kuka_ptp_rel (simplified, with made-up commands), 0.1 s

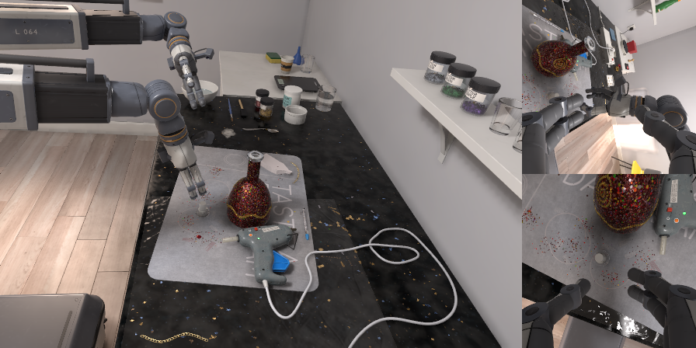R joints -18 84 96 4 -67 86, 600 26 124, 25 15 -96, 37 -93 -5, 44, tips 0 -31 146, 12 30 147, -12 30 147. L joints 25 88 116 66 -97 64, 598 185 293, 26 -88 -40, -22 -46 86, 61, tips 0 40 145, 12 -38 147, -12 -39 147. Torso joints 655. Camera 617 -738 690, 16 81 -56, 99 -11 11

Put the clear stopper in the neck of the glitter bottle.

R: PTP_REL {A1 -1.01, A2 -1.40, A3 9.6, A4 -1.24, A5 1.20, A6 1.28}
R: GRIP(45.2)
L: PTP_REL {A1 1.63, A2 -1.62, A3 -0.5, A4 3.31, A5 -1.94, A6 -0.33}
L: GRIP(61.6)
